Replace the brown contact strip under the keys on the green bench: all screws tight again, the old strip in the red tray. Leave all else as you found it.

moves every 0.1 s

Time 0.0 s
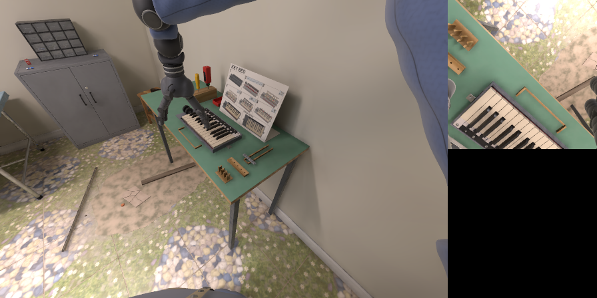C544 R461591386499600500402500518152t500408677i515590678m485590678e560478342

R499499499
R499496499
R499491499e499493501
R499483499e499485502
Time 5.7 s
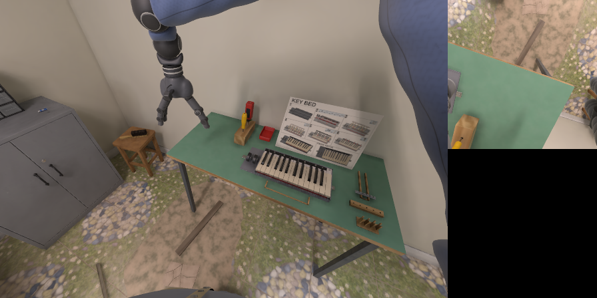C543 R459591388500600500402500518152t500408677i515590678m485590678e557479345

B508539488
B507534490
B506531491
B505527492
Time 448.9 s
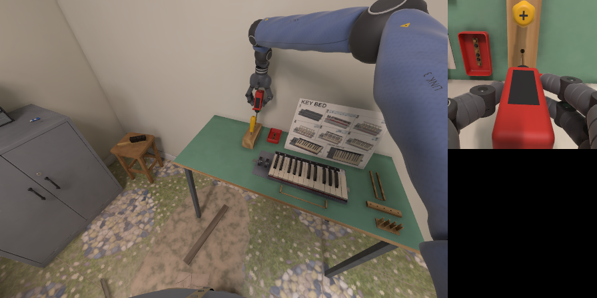C543 R547616471507598516409499542036t500471676i515529678m485529678e582516358

R499514499
R499513499
R499517499
R499523499
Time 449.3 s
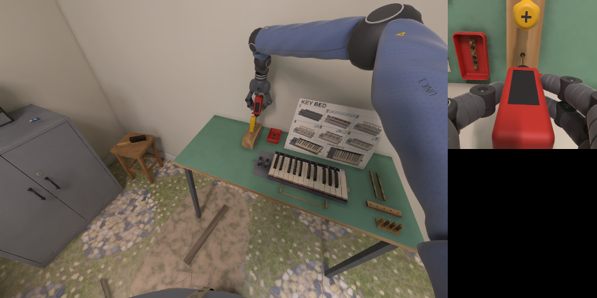C543 R547623471507598516409499541036t500471676i515529678m485529678e583520359

R498526499
R499524499t500527489i500478492m500477492e508511501
R499519499e507507500
R499510499
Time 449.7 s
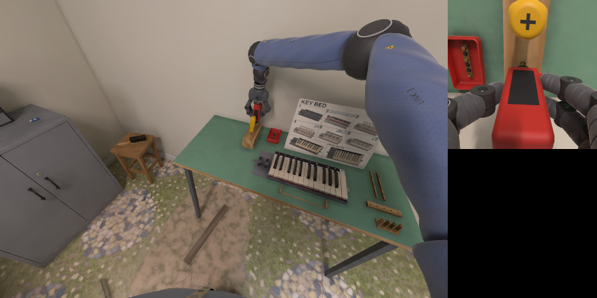C543 R547634471507598516409500541036t500471676i515529678m485529678e583525360

R499503499
hold
hold
R499499500t500514496i500489497m500488497
Rt500501500i500499500m500499500
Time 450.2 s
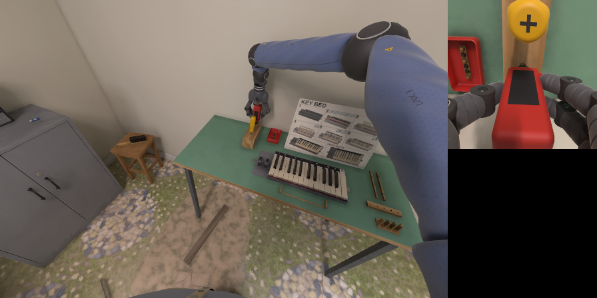C543 R547636471507598516409499541036t500471676i515529678m485529678e584526360

Rt500499500i500501500m500501500
Rt500498500i500502500m500503500
Rt500497500i500503500m500504500
Rt500492500i500508500m500508500
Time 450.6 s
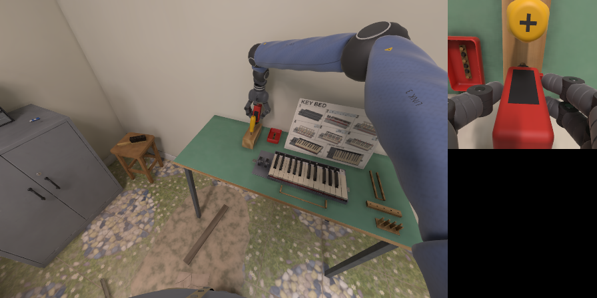C543 R547636471507598516409499541044t500467677i515532678m485533678e584526360

Rt500492500i500508500
hold
hold
hold
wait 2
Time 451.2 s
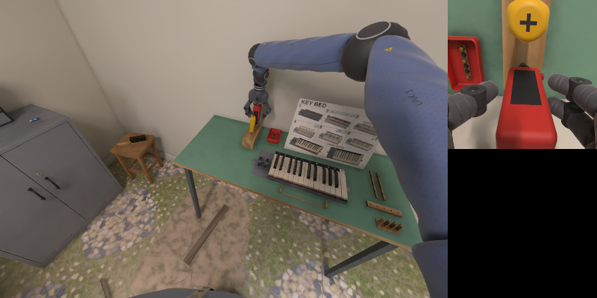C543 R547636471507598516409499541057t500460677i515539678m485539678e584526360

R498494498
R498484497
R496473493
R493464488501500500500
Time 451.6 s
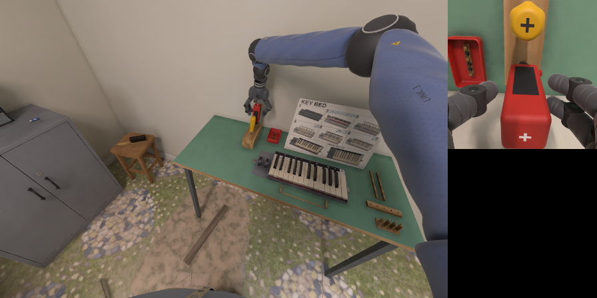C543 R546629469507598517409499541057t500460677i515539678m485539678e585522359

R489461481502500499500
R485463475503500498500e522468485
R483470469504500498500e525469483
R482475464505500498500
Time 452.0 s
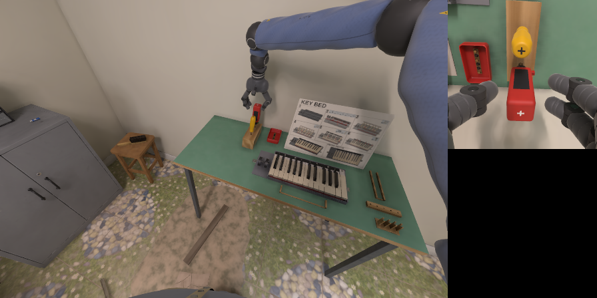C543 R541614459509597522409499541057t500459677i515539678m485539678e593509353

R483480461504500498500e524476483
R484482461503500498500e515466481
R486485466502500498500e510469483
R488488474e509481488
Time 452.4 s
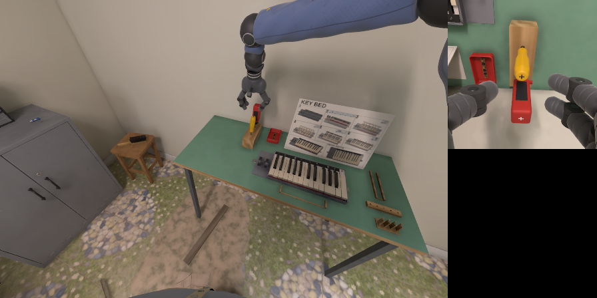C543 R535605443512595529409499541057t500459677i515539678m485539678e598496347

R492493484
R496497494
hold
R499501501500500500500
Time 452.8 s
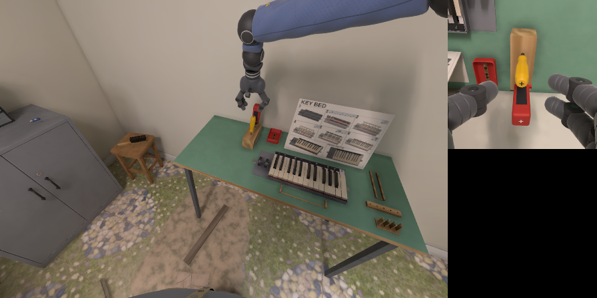C543 R533604439512595528409499541057t500459677i515539678m485539678e599494345

hold
hold
hold
hold
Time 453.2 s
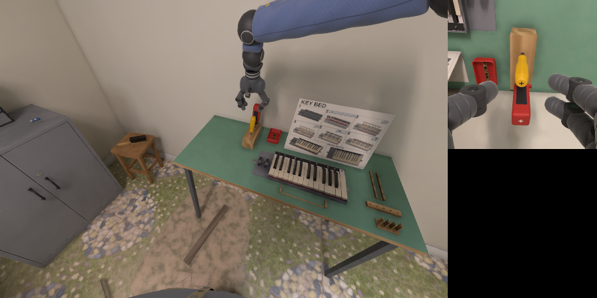C543 R533604439512595529409499541057t500459677i515539678m485539678e599494345

hold
hold
hold
hold
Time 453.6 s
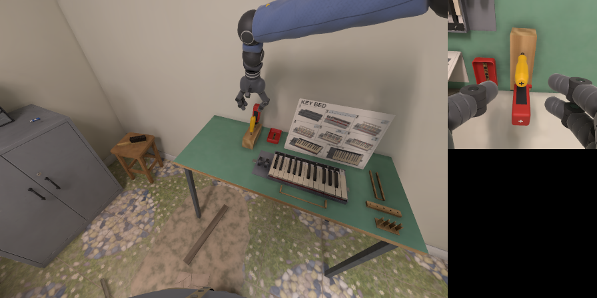C543 R533604439512595529409499541057t500459677i515539678m485539678e599494345

done
